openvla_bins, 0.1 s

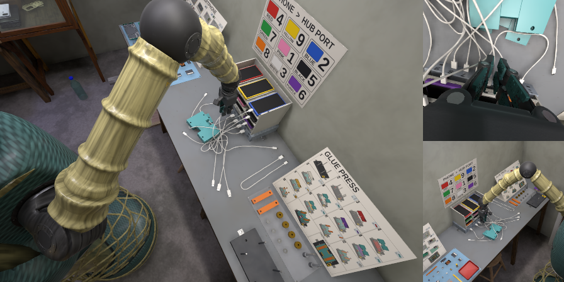R 70 -153 1059, -3 46 89, -44 -80 40, 11. Base. Camera 943, 10 -48 -87

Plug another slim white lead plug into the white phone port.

130 127 129 128 128 128 13 128 128 128
